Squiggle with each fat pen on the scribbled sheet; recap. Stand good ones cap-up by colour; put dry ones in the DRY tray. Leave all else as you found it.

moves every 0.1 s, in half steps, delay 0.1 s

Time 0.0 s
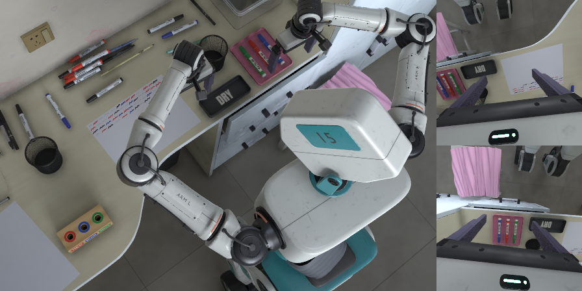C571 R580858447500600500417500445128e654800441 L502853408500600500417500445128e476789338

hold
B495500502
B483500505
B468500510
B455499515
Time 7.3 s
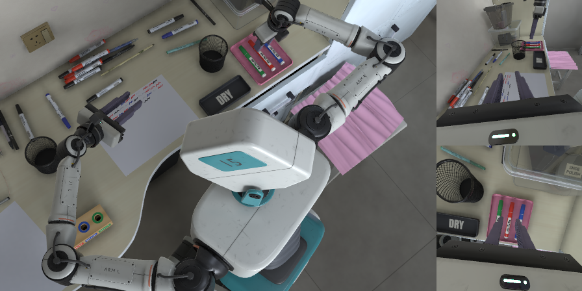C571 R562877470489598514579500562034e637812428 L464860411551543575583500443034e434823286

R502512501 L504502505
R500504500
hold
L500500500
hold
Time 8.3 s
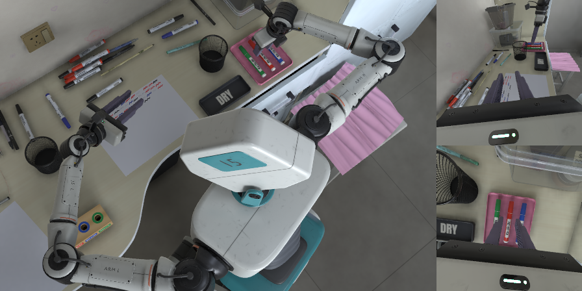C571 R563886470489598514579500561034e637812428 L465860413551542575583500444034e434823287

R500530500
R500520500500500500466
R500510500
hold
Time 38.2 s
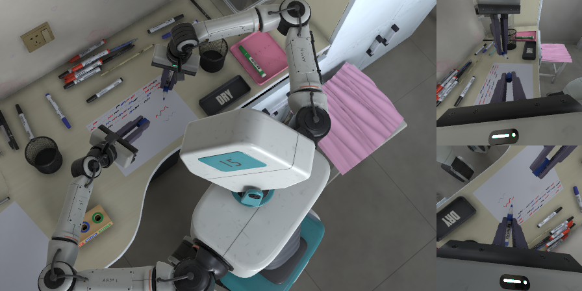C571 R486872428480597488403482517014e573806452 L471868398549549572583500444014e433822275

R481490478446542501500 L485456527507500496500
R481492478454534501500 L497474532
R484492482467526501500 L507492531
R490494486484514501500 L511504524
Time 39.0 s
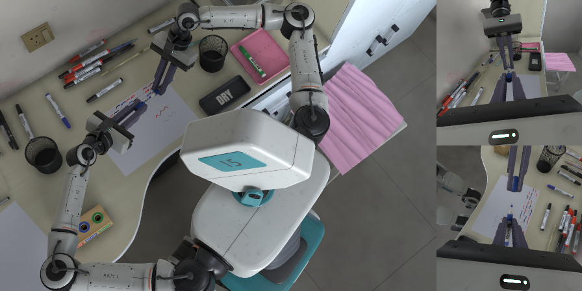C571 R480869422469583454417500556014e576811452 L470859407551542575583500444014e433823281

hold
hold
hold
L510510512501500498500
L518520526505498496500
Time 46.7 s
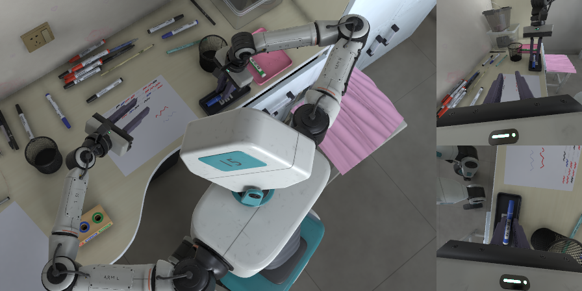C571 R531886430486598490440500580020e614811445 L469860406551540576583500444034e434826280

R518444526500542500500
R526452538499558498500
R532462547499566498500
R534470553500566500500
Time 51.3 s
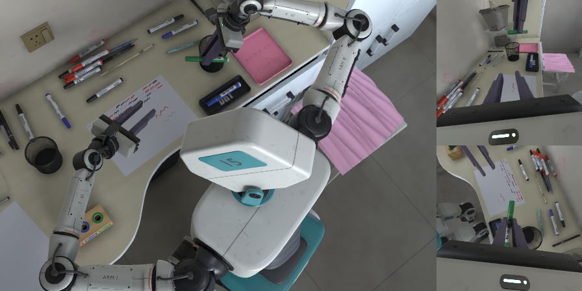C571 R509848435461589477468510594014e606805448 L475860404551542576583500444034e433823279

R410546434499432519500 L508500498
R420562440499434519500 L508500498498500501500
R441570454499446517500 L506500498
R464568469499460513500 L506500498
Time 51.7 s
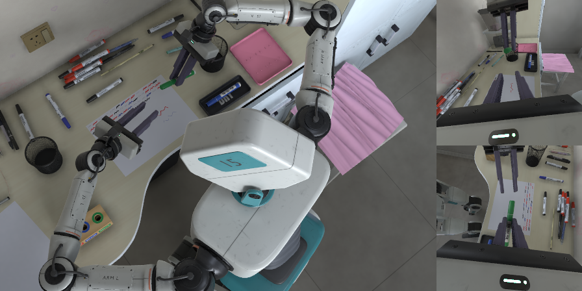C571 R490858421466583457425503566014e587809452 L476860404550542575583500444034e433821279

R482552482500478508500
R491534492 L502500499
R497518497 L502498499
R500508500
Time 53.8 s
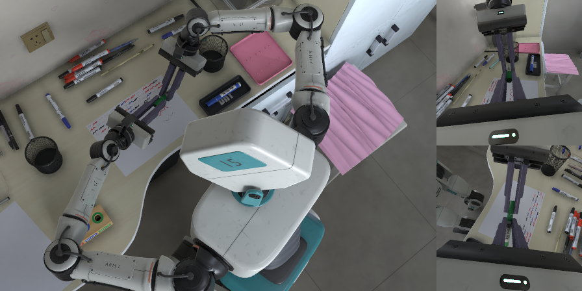C571 R486869417468582452417500556014e583813452 L483865413550542576583500445014e434823289

R509510516 L479484471
R513514525 L471480463
R511510509 L480488460500502500500
R512516507502498499500 L485496461e497492461
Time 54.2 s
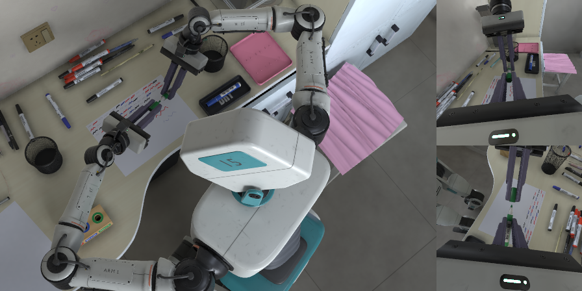C571 R488870419468582452417500556014e585814452 L479862406550542576584500445014e433822281

R512522505515490500500 L492510465498500501500e498490471
R511524501529478500500 L499526469495500504500e500498479
R506520498543468498500 L505536476491502507500e499494490
R499516498554460499500 L508538479490502507500
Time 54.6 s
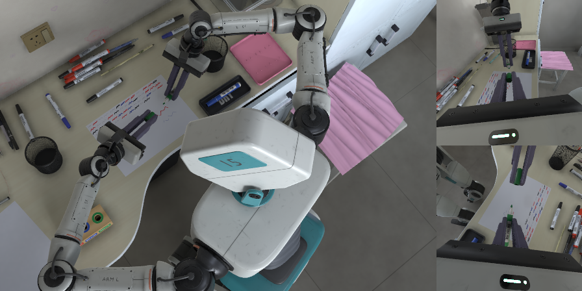C571 R490874420471587459412494548014e584813452 L477865400549544575583500445014e433821276

R497514497556456500500 L508540485490502507500
R496512493556456500500e445472495 L511542487490500507500
R494512487556458500500 L511544488488500508500
R493512483556458500500 L512542490488502508500
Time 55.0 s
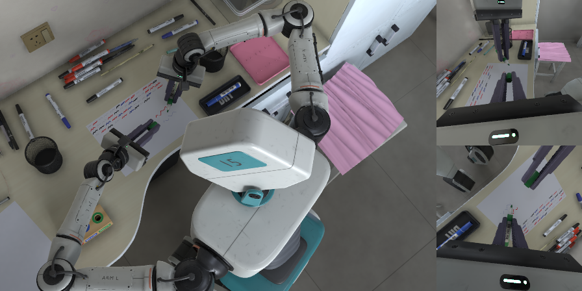C571 R490878419480598495402481507014e570807452 L480875395547553570583500444014e432818278

R493514481556458499500 L510542493490502507500
R492516479556458499500 L509542493490500507500
R489518476556458500500 L509542493490500507500
R491520476554458501500 L509542495490500507500
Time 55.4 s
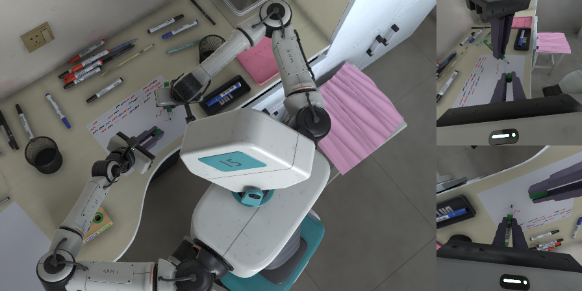C571 R488881415478594525405485473014e558805449 L482883394545560566582500443014e432815282

R491518477544464500500 L505538496491500507500
R493516483533474499500 L503530497493502506500
R498514492518486499500 L502524499e502500514
R501510498 L500518500e502504508
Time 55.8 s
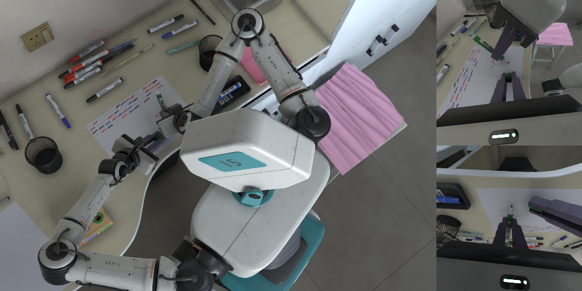C571 R486885410467580549417500444014e539806440 L483891393543567561582500442014e433813288

R500506500 L499516498e501506502
Le501504504
hold
hold
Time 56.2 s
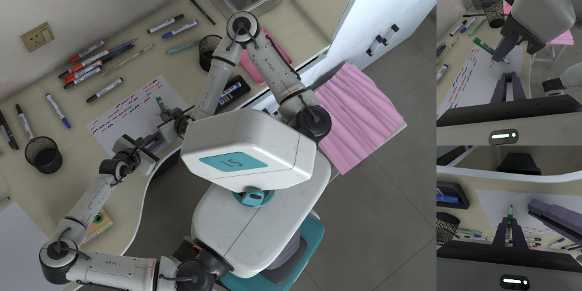C571 R486886410467580550417500444014e539805440 L483891393543566562582501442014e433814288

hold
R499504511 L499516498496500499500
R501502516
R512502511
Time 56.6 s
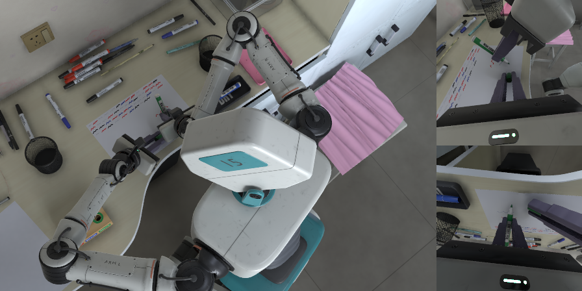C571 R486886411467580550417500444015e541805441 L483891393543566561582500442014e433814288

R523502502
R518502505
R505502517
R498504523
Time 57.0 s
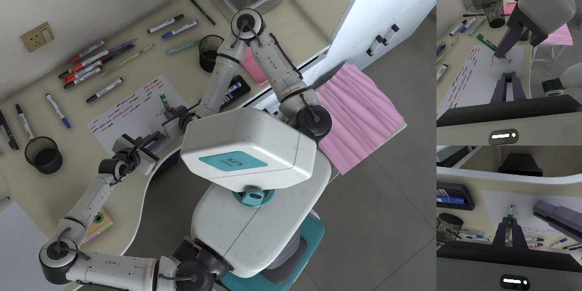C571 R490886412466580550417500444014e543805442 L483891394543566561582500442014e433814288

R498502523
R512502511
R525502499
R518504505
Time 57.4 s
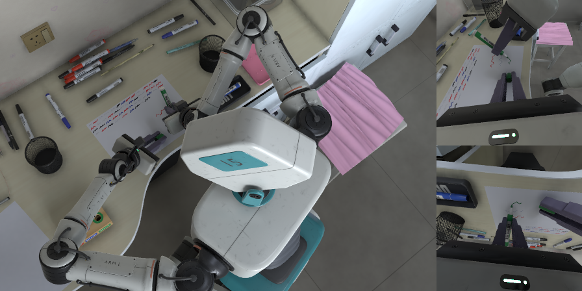C571 R491886416466580550417500444014e547805444 L483891394543566561582500442014e433814288

R503504518500500500500
R497504526
R498504523
R512502511
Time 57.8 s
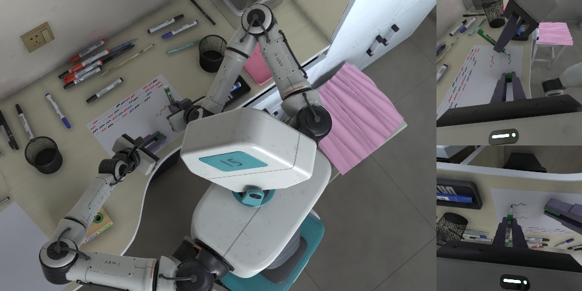C571 R493886419466580549417500444015e551804446 L483891394543566562582500442014e433814288

R525502499
R523492500
R512480505498502499500 L499514496
R501468510485512500500 L499502496499498498500
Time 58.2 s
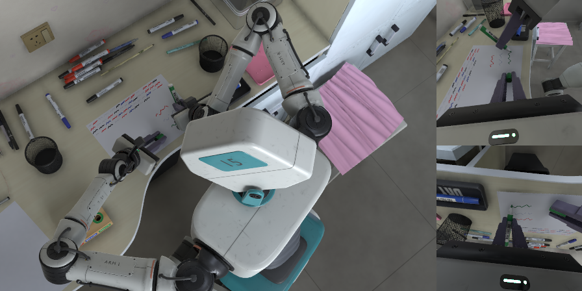C571 R497885419466580550417500444014e553804447 L483891394543566561582500442014e433814288

R498464513473522499500 L499484496503498495500
R496466516458534500500 L495460497509500493500
R494472514450540500500 L492442500512500492500
R491478511446542501500 L489440499512500492500
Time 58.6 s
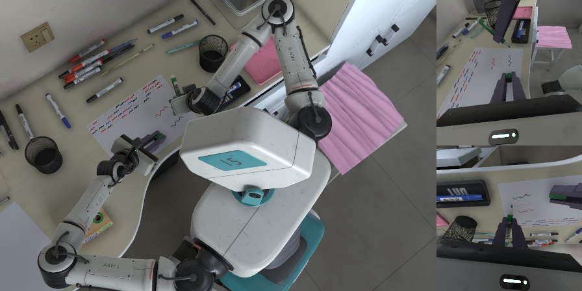C571 R496878422475591534408489463014e567799451 L482886393545562564582499443014e433815282

R488480510444544501500 L487440499512500492500
R487484504444544501500 L484442501514498490500
R485486500446544501500 L482442501514498490500
R484488494446542499500 L479444506514500492500
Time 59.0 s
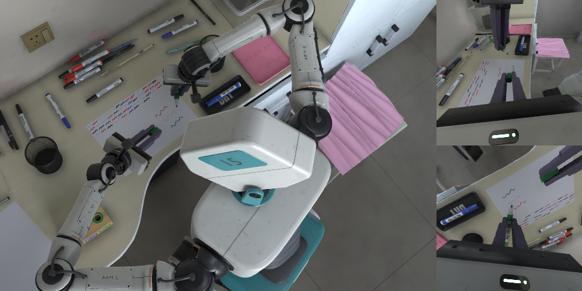C571 R494874424481598505402481497014e575801452 L480874393548554569583500444014e433817275

R483488490444542501500 L480446510512500492500
R481490485444544501500e525514501 L482448518510500493500
R482490480448542500500e519516501 L485454527509500495500
R481490478456534500500 L497474532
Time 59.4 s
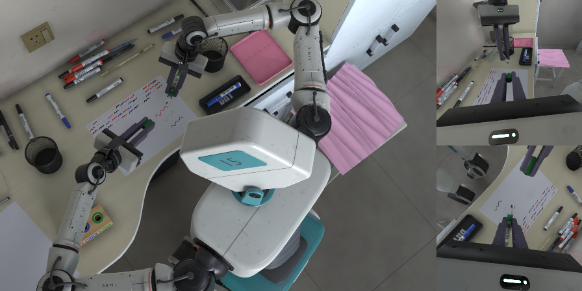C571 R490871422477593471408488536014e580805452 L475862395550544574583500444014e433820271

R484492480467526501500 L507494531
R490494486482514501500 L509504524500498500500
R495496491494504500500 L506506515
R496498495
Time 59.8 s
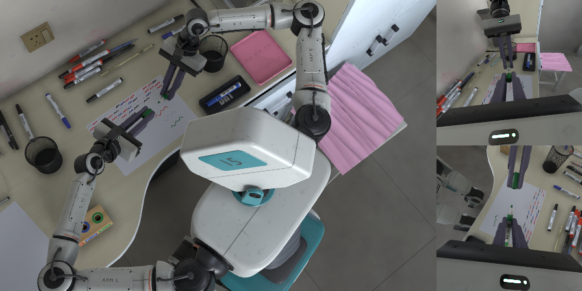C571 R487869418469583454417500556014e582808452 L476859402550542575583500444014e433821277

L502502501
hold
hold
hold
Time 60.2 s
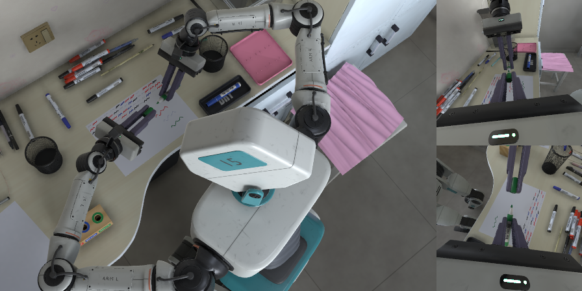C571 R486869417469583454417500556014e582808452 L476859402550542575583500444014e433821278

hold
L508508514
L515514529498500501500
L518518532
L517514529
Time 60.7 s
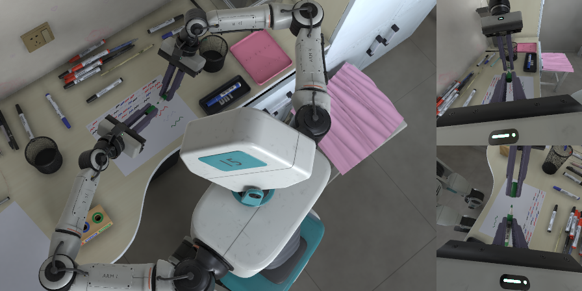C571 R486869417469583454417500556014e582808452 L478861406550543575583500444014e433821283

L514514521e503500524
L511512518e502496522
L510508514
L507506509
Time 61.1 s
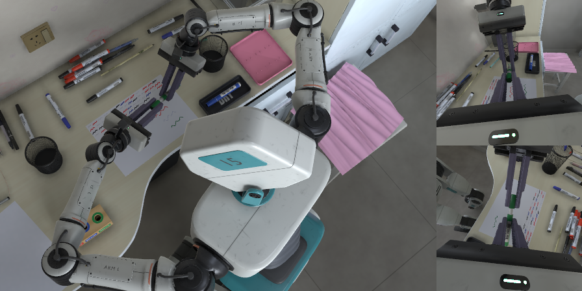C571 R486869417469583454417500556014e582808452 L481864411550543575583500444014e434821287

L501502504
hold
hold
L510506512
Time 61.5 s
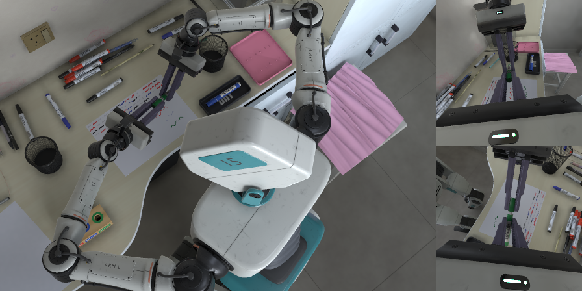C571 R486869417469583454417500556014e582808452 L482865412550543575583500444014e434821289

L517514524
L519518530
L521518529
L519512524
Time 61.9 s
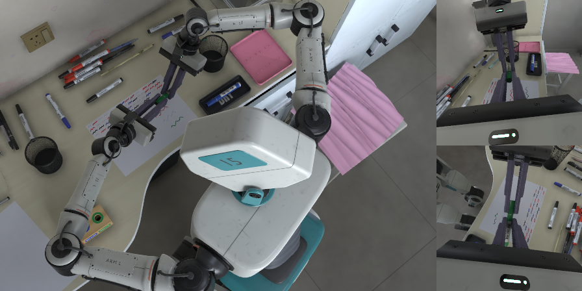C571 R488870420470585456418500557014e582808452 L484867415550543575583500444014e435822292

L515508515
L504500499
L494492485
L491490484
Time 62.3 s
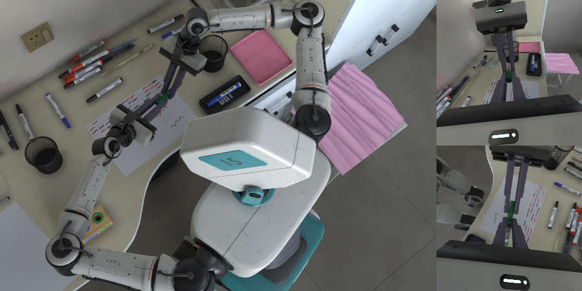C571 R487869418470584455417500556014e582808452 L484866414550543575583500444014e435822291

L492492488
L493496491
L496498495
hold
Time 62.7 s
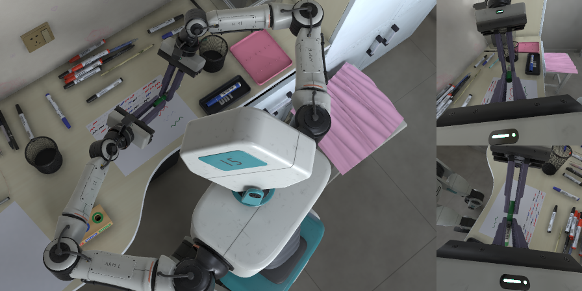C571 R486868417469583454417500556014e582808452 L483865413550543575583500444014e434822290

hold
R503502503502500499520
hold
hold
hold
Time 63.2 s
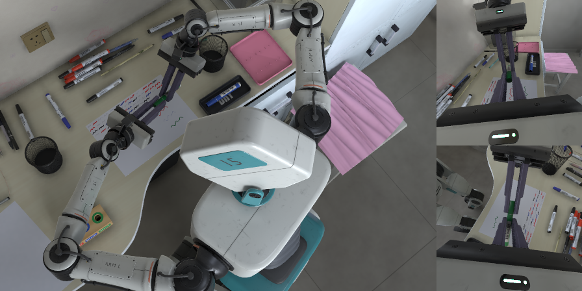C571 R486868417469583454417500556014e582808452 L483865412550543575583500444014e434822290

hold
hold
R504488507 L496496495
R511470518 L489490484
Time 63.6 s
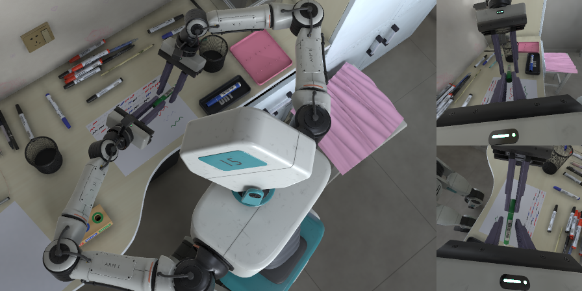C571 R487868418469584454417500556034e582808452 L482865412550543575583500444014e434821289

R523446535500500500526 L477486465
R536426554 L468484445
R544422560 L458480420494500502500
R541434555 L450472400484498509500
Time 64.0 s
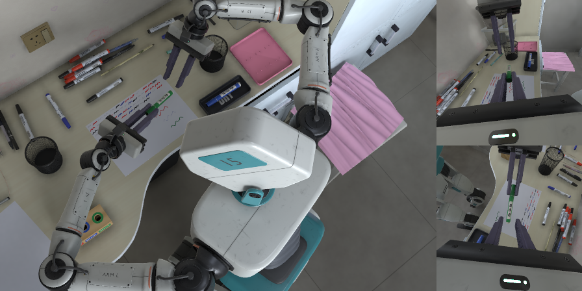C571 R493855426469583455417499556035e587805452 L477862403550544575583500445014e433821281

R531454541 L446464391473498516500
R520470527 L448460390464496519500e509400431
R513484517 L451462393456494521500e514406448
L453466395455494523500e518422455
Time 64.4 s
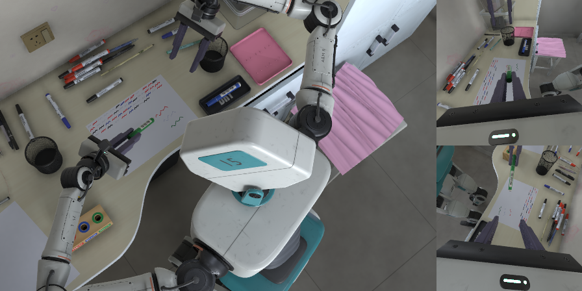C571 R499846434469583454417500556060e592803451 L465854379541564565585498448014e434805262

L452472397455494525500
L452474399455494525500
R500500500 L453480401455494523500
L456486404455494523500
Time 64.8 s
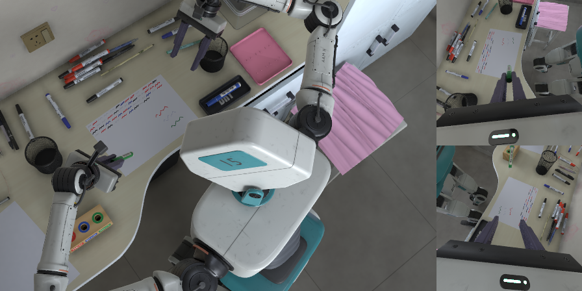C571 R499846435469583454417500556060e592803451 L454847354523589539588498453014e438789253

L455494407455494523500e511460501
L455500407455494525500e510462505
L457508417460494522500e507474504
L465518429468494518500
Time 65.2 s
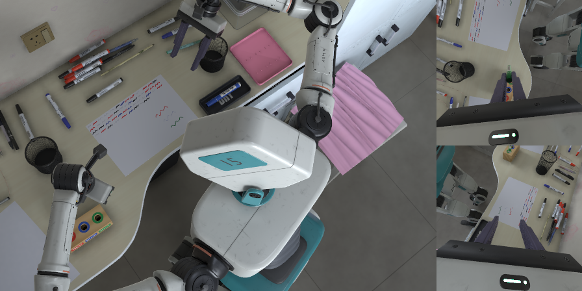C571 R499846435469583454417500556060e592803451 L446847337507599513590499457014e440784253

L472522448479496512500
L482522468
L491520482496500501500
L496512493
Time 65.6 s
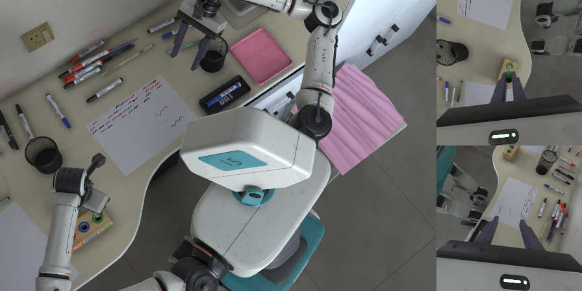C571 R499846435469584454417500556060e592803451 L441851327500600500591500459014e441783252

hold
hold
L500500500
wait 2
L502512499
L502522499
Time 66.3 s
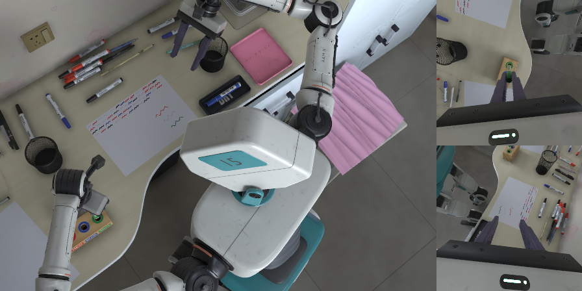C571 R499846435469584454417500556060e592803451 L441852326500600500591500459014e441784251

L499524498
L500522500
L500524500
L500528500
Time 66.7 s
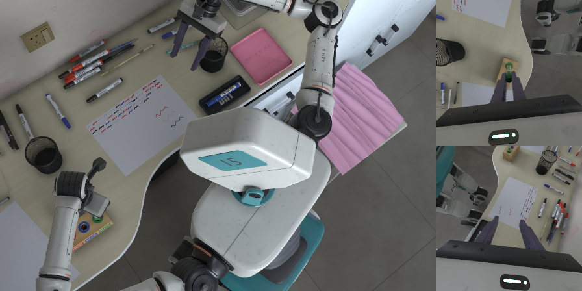C571 R499846435469584454417500556060e592803451 L441858326500600500591500459014e440786251

L500532500
L500532500
L500526500
L500518500e499500504
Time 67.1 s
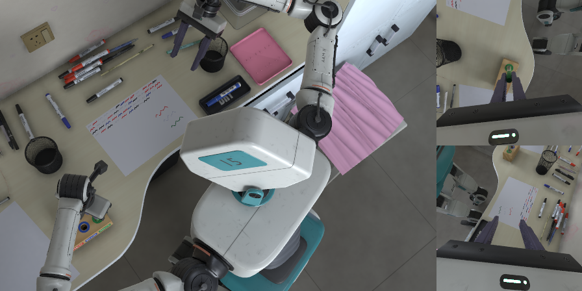C571 R499846435469584454417500556060e592803451 L441864326500600500591500459014e439789251

L500510500
L500502500
L500502500
hold
L500502500500500500520
